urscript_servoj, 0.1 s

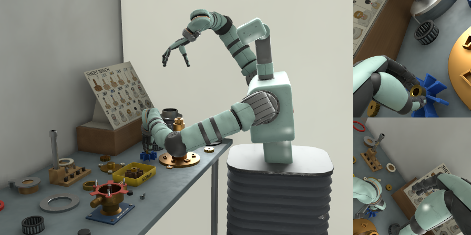R joints 147 49 -87 100 -107 104 -131, 404 0 442, 0 0 -100, 100 0 0, 81, tips 13 -10 103, 18 89 104, 3 90 105. L joints 67 29 -54 86 81 -72 26, 541 -21 53, 0 0 -100, -55 83 0, 17, tips 13 -24 104, 17 -53 105, 4 -53 105. Torso joints 241. Base. Camera 63 1647 667, 20 -95 -26, -98 -20 -1
servoj([2.5708, 0.8607, -1.5132, 1.7491, -1.8663, 1.8145, -2.2886]) # right
rq_move(0) # right
set_thumb([0.013, -0.010, 0.103]) # right
set_index([0.018, 0.089, 0.104]) # right
set_middle([0.003, 0.090, 0.105]) # right
servoj([1.1684, 0.5112, -0.9434, 1.4995, 1.4115, -1.2528, 0.4470]) # left
rq_move(202) # left
set_thumb([0.013, -0.024, 0.104]) # left
set_index([0.017, -0.053, 0.105]) # left
set_middle([0.004, -0.053, 0.105]) # left
set_torso([0.241])
set_base([0.000, 0.000, 0.0000])

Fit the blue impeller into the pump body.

servoj([2.5710, 0.8612, -1.5130, 1.7500, -1.8663, 1.8146, -2.2880]) # right
servoj([1.2128, 0.5360, -0.9360, 1.5443, 1.4328, -1.3089, 0.5536]) # left
rq_move(249) # left
set_thumb([0.013, -0.032, 0.102]) # left
set_index([0.017, -0.048, 0.103]) # left
set_middle([0.004, -0.050, 0.104]) # left
set_base([0.000, 0.000, 0.0001])
